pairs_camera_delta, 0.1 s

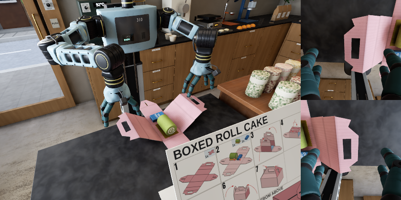R -108 56 579, 4 81 59, -89 29 -34, 109, tips 19 -64 132, 19 62 132, -19 62 132, -19 -62 132. L 217 -52 707, 4 81 59, -89 29 -34, 112, tips 19 66 131, 19 -66 131, -19 -66 131, -19 66 131. Base. Camera 522, -4 -81 -59

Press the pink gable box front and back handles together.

R: position x=+0 y=+0 z=+0 grip=+3 thumb thumb_x=+0 thumb_y=-2 thumb_z=+0 index index_x=+0 index_y=+4 index_z=-1 middle middle_x=+0 middle_y=+4 middle_z=-1 ring ring_x=+0 ring_y=-4 ring_z=-1 | L: position x=+0 y=+0 z=+0 thumb thumb_x=+0 thumb_y=+0 thumb_z=+0 index index_x=+0 index_y=+0 index_z=+0 middle middle_x=+0 middle_y=+0 middle_z=+0 ring ring_x=+0 ring_y=+0 ring_z=+0
